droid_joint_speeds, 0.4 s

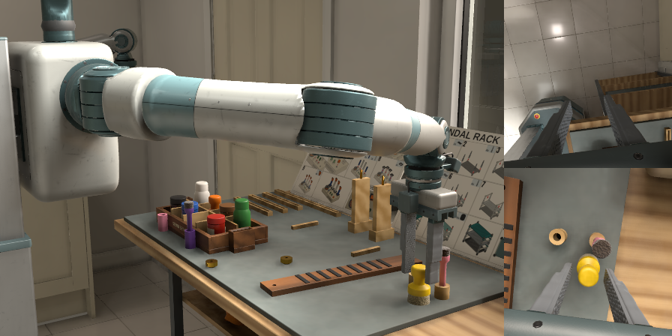R joints 91 69 -103 98 -91 78 -148, 561 -497 72, 0 0 -100, -5 -100 0, 54. L joints 111 93 -96 122 -83 103 -59, 385 530 224, 0 0 -100, 100 0 0, 54. Torso joints 680. Base. Camera -323 -1366 541, 50 84 -22, 86 -52 -1

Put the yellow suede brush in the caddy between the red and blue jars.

[0.02, 0.00, 0.01, 0.03, 0.00, 0.02, 0.02, 0.80, 0.00, 0.00, 0.00, 0.00, 0.00, 0.00, 0.00, 0.58, 0.000, 0.000, 0.000, 0.000]
